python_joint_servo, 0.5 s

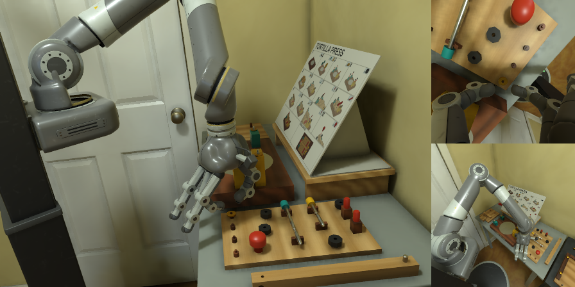R joints 10 58 -60 123 59 58 50, 275 -378 49, 0 0 -100, -100 7 0, 29, tips 0 -28 158, 30 124 157, 0 25 160, -30 125 157. Torso joints 860. Base. Camera -100 -926 461, 51 78 -36, 81 -58 -11
arm.servo_j([0.175, 1.018, -1.042, 2.153, 1.031, 1.018, 0.865])
arm.gripper.move(0.029)
arm.move_thumb(0.000, -0.028, 0.158)
arm.move_index(0.030, 0.124, 0.157)
arm.move_middle(0.000, 0.025, 0.160)
arm.move_ring(-0.030, 0.125, 0.157)
torso.move(0.860)
base.move(0.000, 0.000, 0.000)

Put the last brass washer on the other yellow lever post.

arm.servo_j([0.185, 1.034, -1.024, 2.149, 1.059, 1.006, 0.855])
arm.gripper.move(0.020)
arm.move_thumb(0.000, -0.023, 0.158)
arm.move_middle(0.000, 0.020, 0.160)
arm.move_ring(-0.030, 0.124, 0.157)
